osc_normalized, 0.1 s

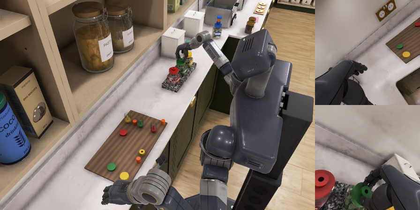R 519 -571 145, 9 1 -100, 94 -32 9, 20, tips 14 28 124, 24 64 125, 6 64 125, -10 43 56, -22 42 51. L 299 456 259, 0 0 -100, -100 0 0, 96, tips 15 12 123, 21 -106 124, 4 -106 125, -13 -107 122, -28 -104 102. Base. Camera 37 760 1047, 32 -66 -68, -90 -44 0

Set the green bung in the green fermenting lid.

[0.000, 0.000, 0.000, 0.000, 0.000, 0.000, 0.89, 0.000, -0.013, 0.006, 0.003, 0.009, -0.003, 0.001, 0.011, -0.003, 0.000, 0.000, 0.000, 0.000, 0.000, 0.000, 0.000, 0.000, 0.000, 0.000, 0.000, 0.000, -1.00, 0.000, 0.000, 0.000, 0.000, 0.000, 0.000, 0.000, 0.000, 0.000, 0.000, 0.000, 0.000, 0.000, 0.000, 0.000, 0.000, 0.000, 0.000]
